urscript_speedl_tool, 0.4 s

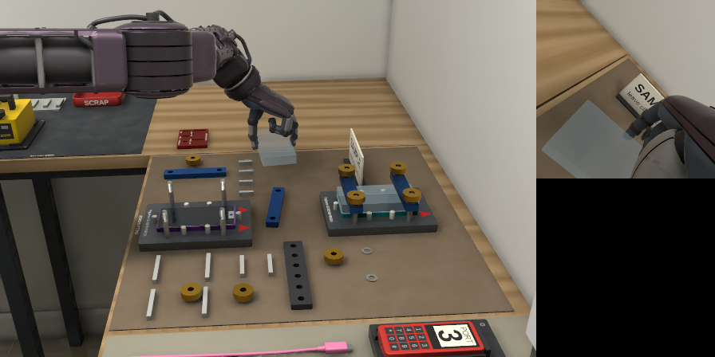R 1 472 1004, 0 100 0, 99 0 16, 35, tips 13 7 105, 13 72 105, 5 36 56, -8 33 51, -17 33 46. Base. Camera 537, -1 48 88, 100 2 0

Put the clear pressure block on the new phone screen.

speedl(in_tool([-0.072, -0.074, -0.076, -0.01, 0.00, -0.70]), a=5)
rq_move(191)
set_thumb([0.000, 0.000, 0.000])
set_index([0.000, 0.000, 0.000])
set_middle([0.000, 0.003, -0.005])
set_ring([0.000, 0.002, -0.005])
set_little([-0.001, 0.003, -0.004])
set_base([0.000, 0.000, 0.000])
